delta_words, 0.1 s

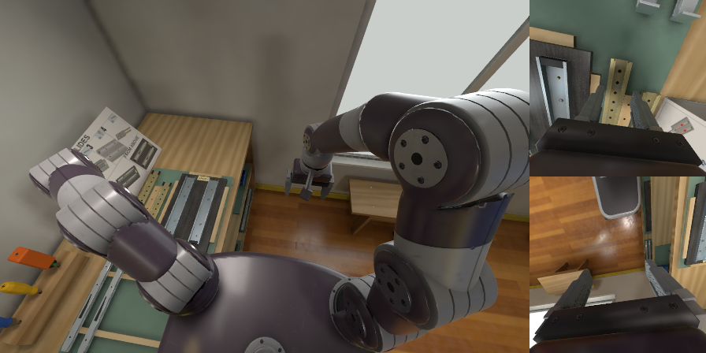R 121 556 319, 0 100 0, -99 0 15, 94. L -490 815 318, 0 100 0, -99 0 14, 47. Base. Camera 888, 0 83 56, 100 0 0

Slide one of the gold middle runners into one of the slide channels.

R right 0 tipaway 0 L down 11 away 1 tipaway 0 B500500500
